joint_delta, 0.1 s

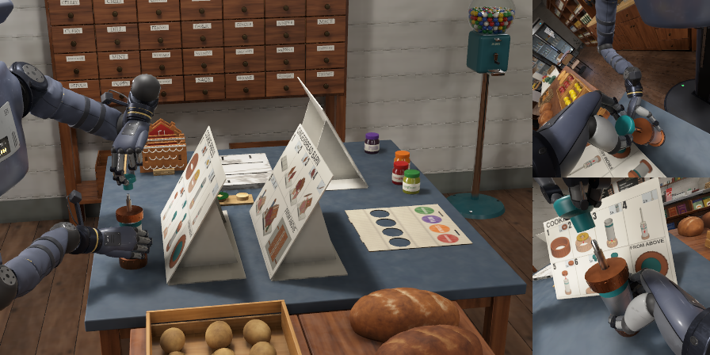R joints 38 31 -92 116 -24 -42 132, 369 109 882, 0 82 -57, 99 8 12, 46, tips 15 15 124, 21 76 125, 4 77 126, -13 73 121, -27 73 109. L joints 46 39 -34 125 94 -96 -29, 368 109 1056, 0 1 -100, 18 98 1, 33, tips 16 -21 125, 23 -69 126, 5 -69 125, -10 -43 56, -22 -42 51. Torso joints 743. Camera 958 -1598 1731, -13 92 -36, 99 14 -1

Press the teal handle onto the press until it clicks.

R499500500500499501501485t500521496i500490499m500491498r500497499l500500500 L497501499500497503498485t500477494i499513497m500511496r500500500l500500500
